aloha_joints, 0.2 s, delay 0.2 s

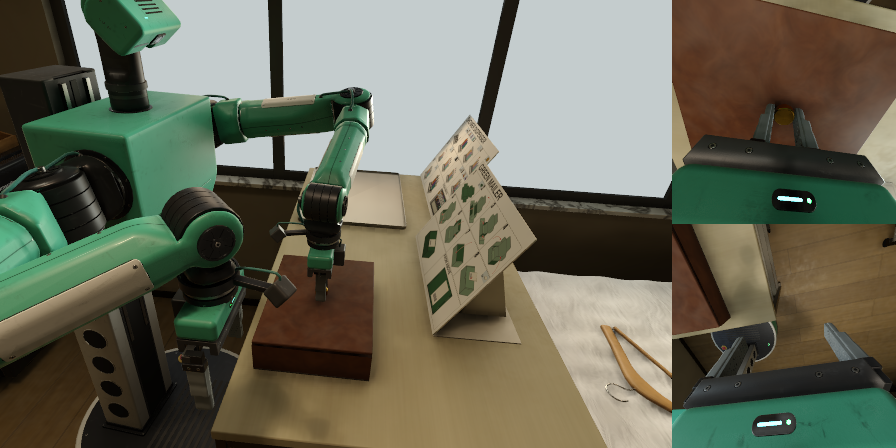R joints 102 83 -85 128 -79 102 -138, 405 -395 1032, 0 0 -100, 9 -100 0, 110. L joints 100 9 -103 103 -84 76 -82, 473 -69 913, 1 0 -100, -10 100 0, 27. Torso joints 586. Base. Camera 608 -749 1469, -14 86 -49, 98 19 4
[1.739, 0.158, -1.806, 1.803, -1.463, 1.330, -1.432, 0.24, 1.774, 1.442, -1.483, 2.241, -1.372, 1.774, -2.412, 1.00, 0.586, 0.000, 0.000, 0.000]

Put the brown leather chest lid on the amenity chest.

[1.734, 0.156, -1.809, 1.802, -1.468, 1.327, -1.431, 0.00, 1.774, 1.442, -1.482, 2.241, -1.371, 1.774, -2.412, 1.00, 0.586, 0.000, 0.000, 0.000]
